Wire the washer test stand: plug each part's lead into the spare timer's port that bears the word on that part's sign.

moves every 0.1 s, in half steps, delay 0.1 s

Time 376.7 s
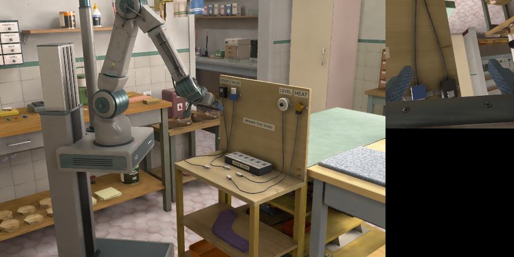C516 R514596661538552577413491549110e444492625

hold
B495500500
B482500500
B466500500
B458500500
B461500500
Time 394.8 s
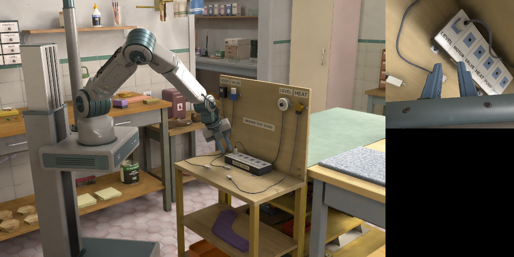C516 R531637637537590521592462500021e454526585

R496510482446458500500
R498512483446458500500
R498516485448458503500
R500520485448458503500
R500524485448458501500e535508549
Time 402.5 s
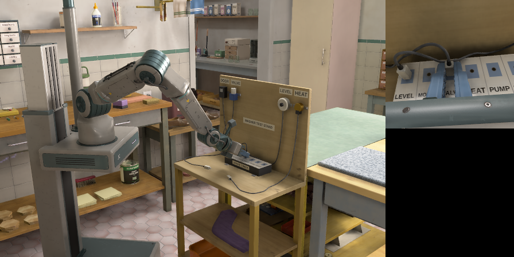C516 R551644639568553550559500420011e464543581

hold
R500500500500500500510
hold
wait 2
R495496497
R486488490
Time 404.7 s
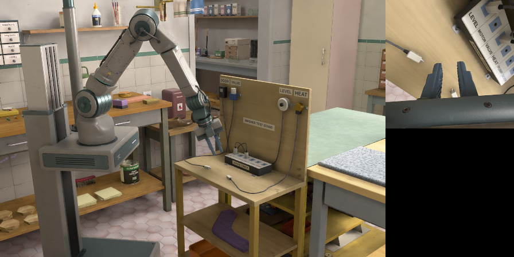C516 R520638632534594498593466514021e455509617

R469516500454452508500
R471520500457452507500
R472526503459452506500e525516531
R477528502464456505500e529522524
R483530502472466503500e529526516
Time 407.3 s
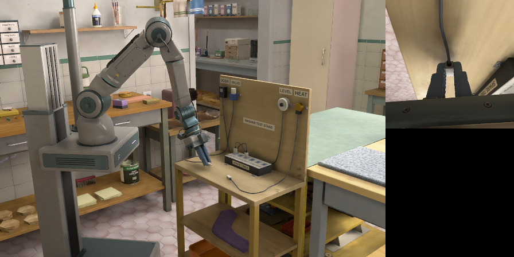C516 R512648632538587468568496573011e465515630

R548456482540548482500
R552468483544548483500
R553474481546546481500
R553478481548544482500
R553480481550540484500
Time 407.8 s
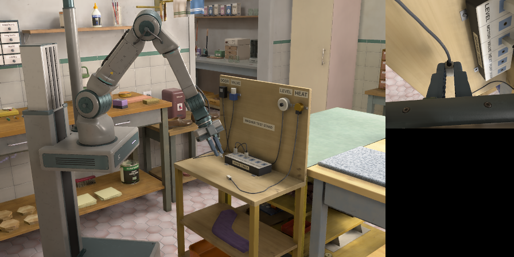C516 R524638628541590484588465532011e457509621

R555484482552538485500
R554486483553538487500
R555488482555536488500
R557488482556534490500
R557490480558534493500
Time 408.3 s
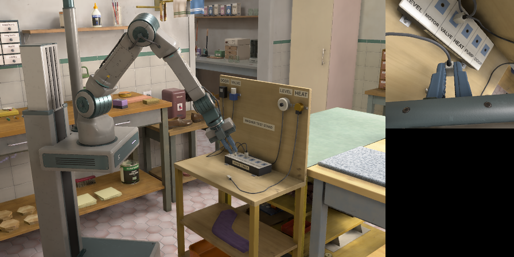C516 R538634623551586509585452480011e455514604

R556494484557532497500
R556496486556530499500
R554498485556528500500
R554502485555528504500
R551504487552526506500
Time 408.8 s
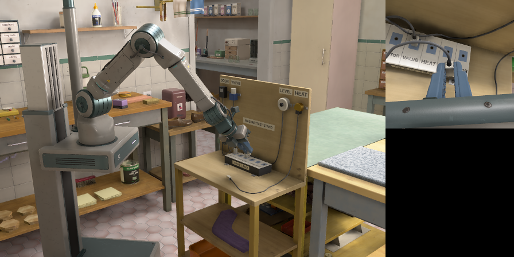C516 R553633619559573534571472436011e460523597

R547508494542522507500
R538512496529516506500
R527510501516508502500
R515508500
R506504502
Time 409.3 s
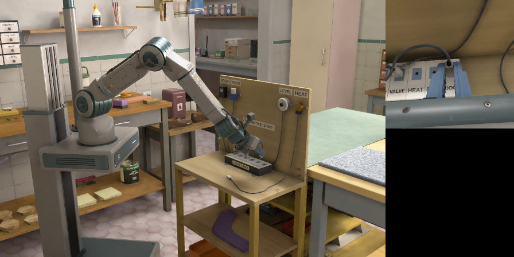C516 R563635617563563546560499420011e467533593

R501502502500500500500
hold
hold
R505510503506500491500e495528465
R511520507513500483500e495552443
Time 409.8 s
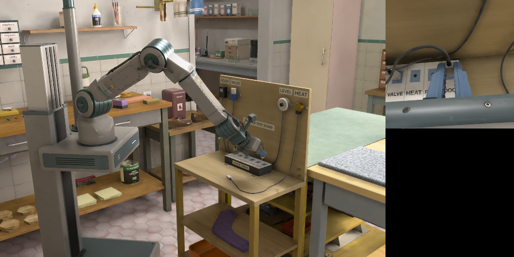C516 R564636618563562547560500420011e467534593

R510524503513502483500
R507516504509502488500
R503510505
R500510500
R500512500500498500500
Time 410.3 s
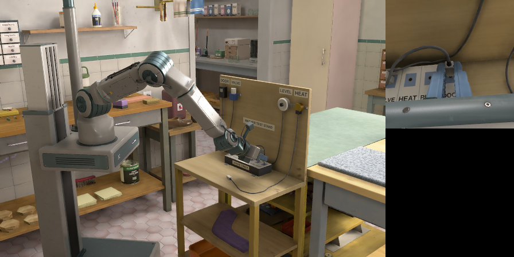C516 R566641619569551551559500419011e467544583

R500518500
R500522500
R499530498
R499534498
R499538498
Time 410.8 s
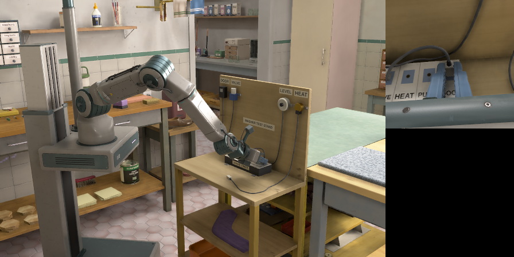C516 R566643619570549552560500420011e468548583

R499542498
R499546498
hold
hold
R499534498
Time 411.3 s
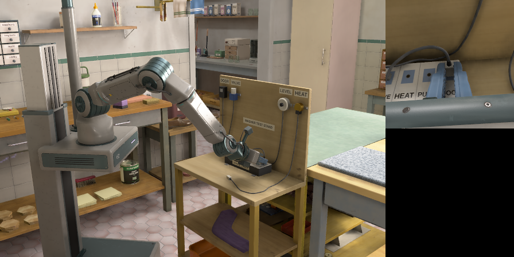C516 R566643619571547553560500420011e468549581

R499520498
R500508500
R500496500
R500492500
hold
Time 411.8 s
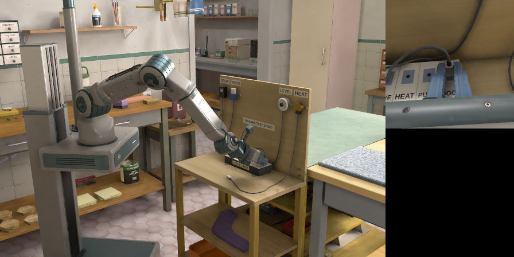C516 R566643619569551552560500420011e468547583

hold
R498498499500500500500
hold
hold
hold
R500498500
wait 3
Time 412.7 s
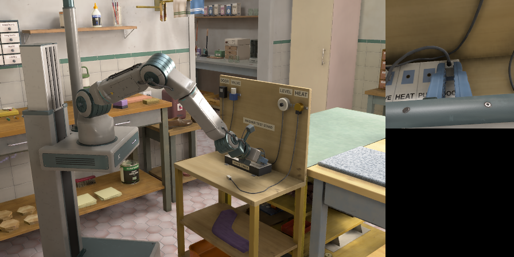C516 R566643619568552551560500420011e468546584

R498498499500500500510
hold
R498500499
hold
hold
R493494496501500498500
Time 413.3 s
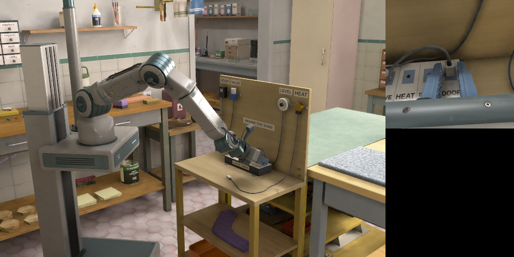C516 R566643619568552551560500420021e468546584

R483484487
R468476479498510506500
R453476473492524521500
R450480476490536530500
R456488480491540533500
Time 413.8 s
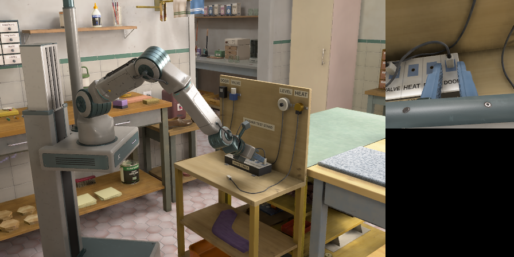C516 R560639615569557545553502415021e463538584

R462494486493544533500
R466496487495546534500
R466498489499550533500
R466500487503554534500
R468500489505556535500
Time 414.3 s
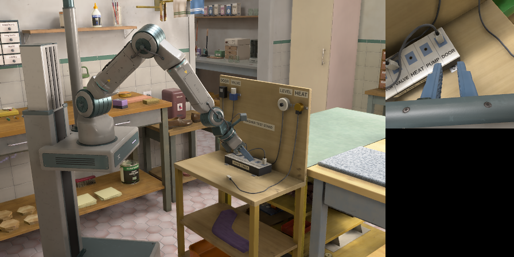C516 R550637611561578514514507401021e461521600

R468502489509558536500
R470504490513558535500
R472504490518556534500
R472506490522554535500
R472508490526554534500
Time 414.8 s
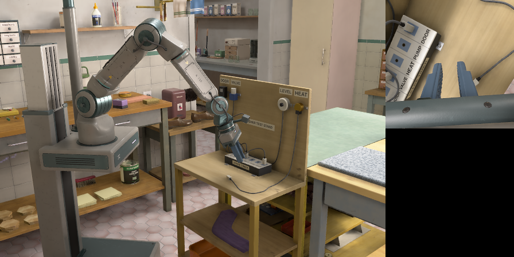C516 R542637608537593497460513409021e461517607

R473512491530550535500e504532453
R475512491532548534500e506540446
R475514491536546537500
R477516494538542537500
R479522494540538538500
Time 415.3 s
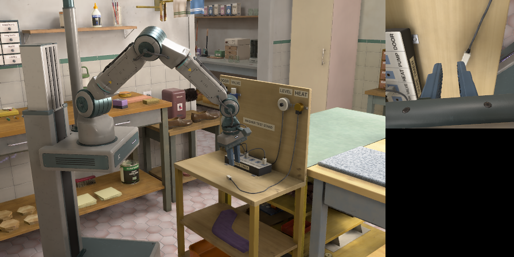C516 R535640606507599513420514441021e462525596

R481526495542534538500
R483528495537526533500
R486530496530518527500
R492526498518512517500
R496520499
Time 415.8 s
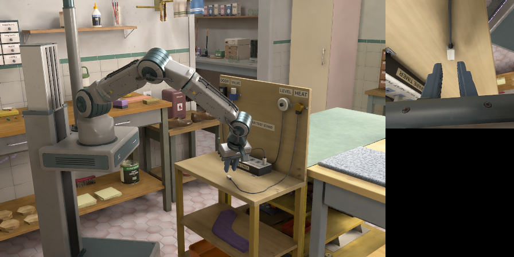C516 R530647605486588545405501469021e467543584

R498510499502500501500
hold
R500502500500500500500
hold
hold
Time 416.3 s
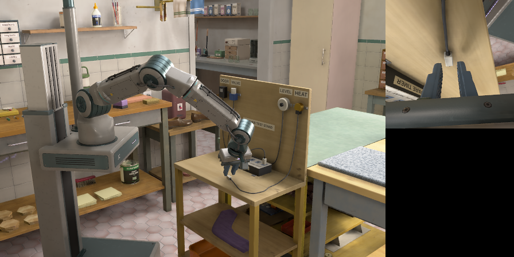C516 R530650604484586549404499471021e468547583

R500506500
R500514500
R502520501
R502520501
R500516500
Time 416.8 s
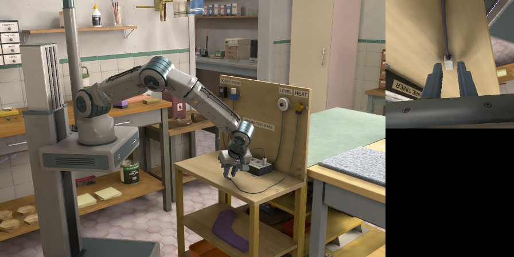C516 R530652605484586549404499471021e468549583

R500508500500498500479
R500504500
R500502500500500500500
hold
hold
R500494500
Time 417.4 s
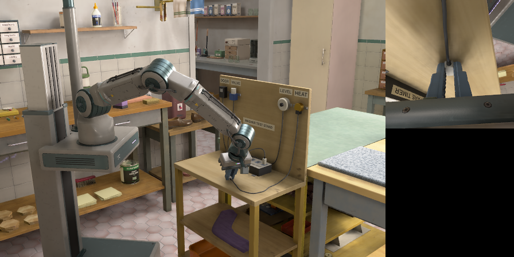C516 R530654605484586549405499470011e469550583

R499478502
R504456507496488491500
R513436514493470480500e484452512
R517434521489454470500e483448516
R520444524488448466500
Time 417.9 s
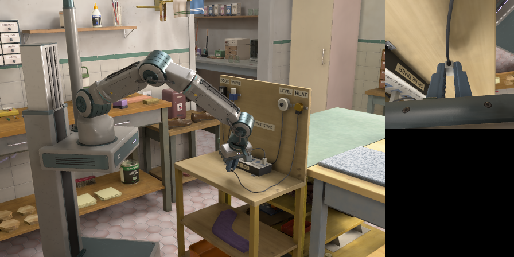C516 R531644607486589544410507457011e467544584

R522456527489444464500
R524464527489444464500
R524470525488444461500
R522472527488444461500
R524476527488442461500
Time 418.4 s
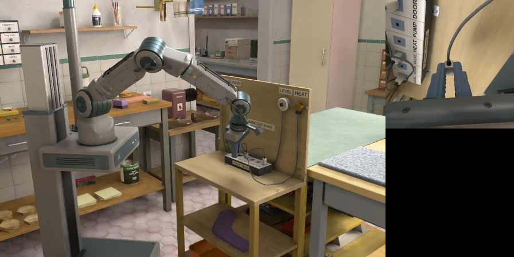C516 R537634613498595530448524418011e463533589

R524478527488442461500
R526482528488444461500e486486496
R526482528488444461500
R528488528487444463500
R527490530487444463500
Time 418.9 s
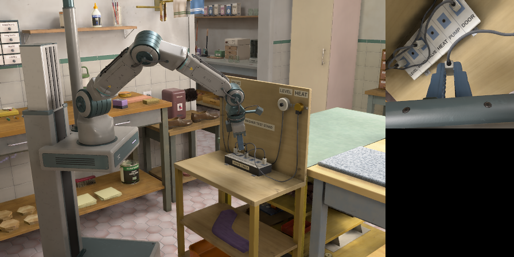C516 R544629621518596523505522403011e460528589

R527492530489444462500
R527494530489446462500
R528500528490452468500
R528504528492462475500
R521508520496478484500
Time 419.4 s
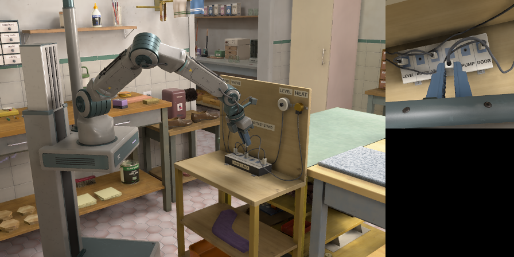C516 R551628628535590526554504416011e459529587

R513508512498490493500
R507506506
hold
hold
hold
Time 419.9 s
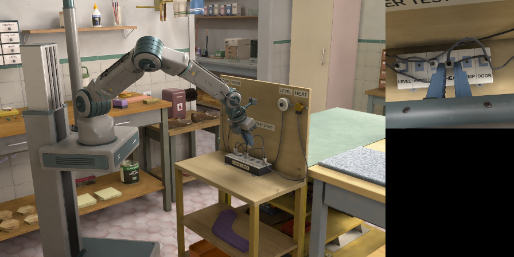C516 R554629631538588528560500420011e461532586

hold
R504500501507500489500
R509502505516500479500
R514506510522500473500
R519512513523500469500
R515524512526500466500
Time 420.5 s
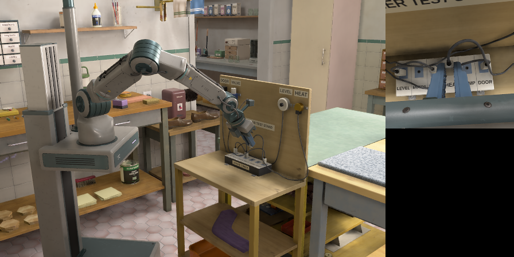C516 R556630632548580536560500420011e459535581

R509534505526500466500
R501536496522502471500
R493534494516502477500
R491528494510500484500
R493522496
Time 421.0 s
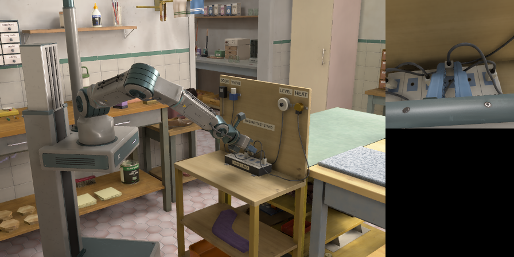C516 R557638633566557549559500419011e456553568

R496512499503500497500
R498508499
R501512498500500500500
R501518498
R500520500
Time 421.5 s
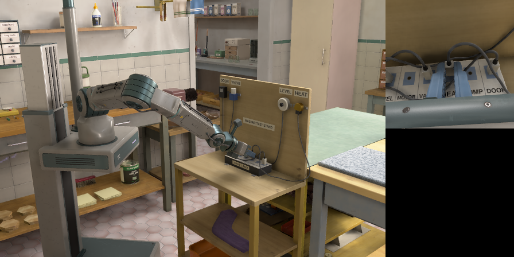C516 R556642632568553551559500419011e455560564

R498530499
R501538498
R499536496
R499536496
R499538496
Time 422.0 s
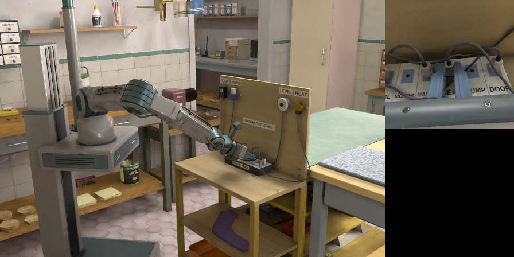C516 R556644633569550552560500420011e455564563

R499540496
R499538496
R501528496
R501516496
R501506498
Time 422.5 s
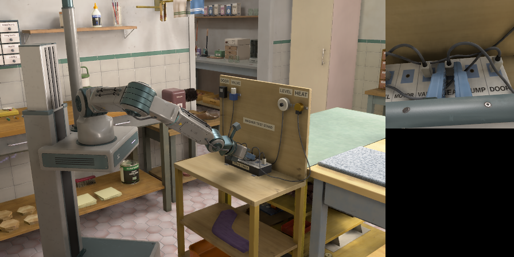C516 R556644633570549552560500420011e454565563

R501496498
R501492498
hold
hold
hold
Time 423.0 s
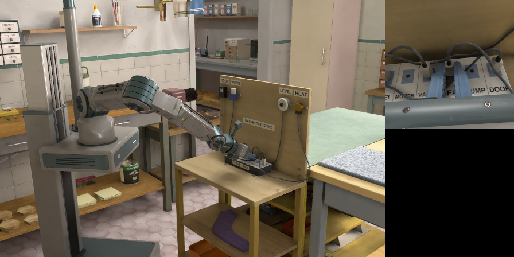C516 R556644633568553551560501420011e455561565

R500500500500500500500
hold
hold
hold
R498500499500500500510
hold
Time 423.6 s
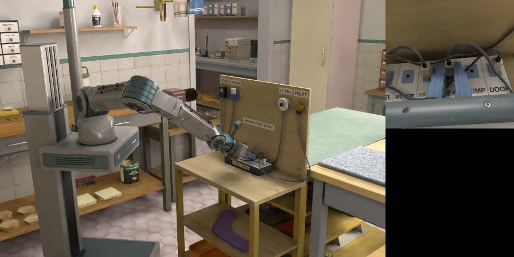C516 R556644633568553551560501420011e455561565

hold
R500500500
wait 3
R499498498
R490490489
R479478480
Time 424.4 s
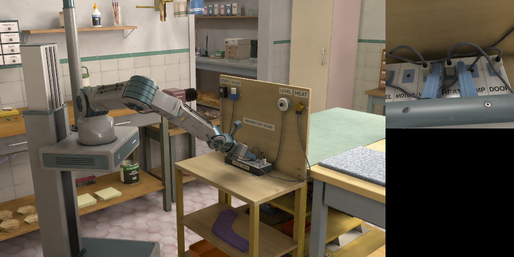C516 R556643633568553551560501420021e455561564

R459460466494500507500
R441446457488500515500
R433440457481500526500
R436442460474500534540
R441442464473500538540
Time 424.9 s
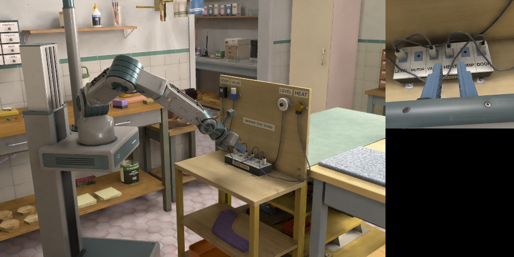C516 R543631623560566544559500419021e444545563

R445442465474500536540
R451448468480500528540
R461456475486500521540
R476472483493500512540
R488484491497498505540
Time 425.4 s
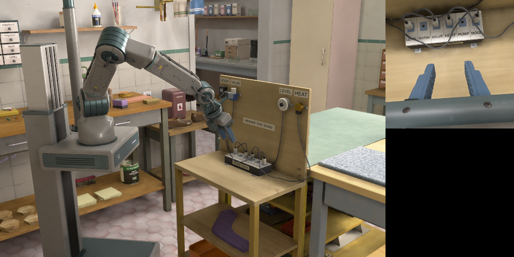C516 R531618615541586530559500419057e435524572

R495494497499498502540
R498498499500500500540
hold
hold
hold
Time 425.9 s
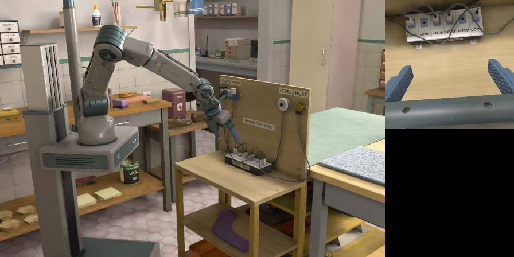C516 R530617614540587530559500419110e433522573

hold
hold
hold
hold
hold
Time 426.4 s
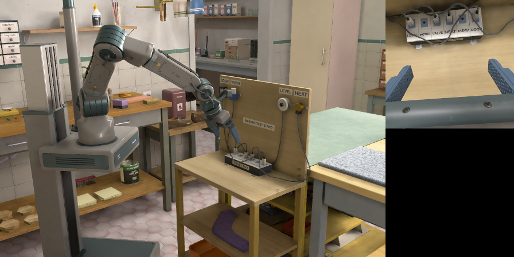C516 R530617614540587530559500419110e433522573

hold
hold
hold
hold
hold
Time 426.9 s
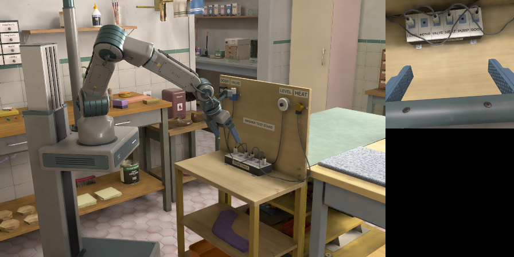C516 R530617614540587530559500419110e433522573

done
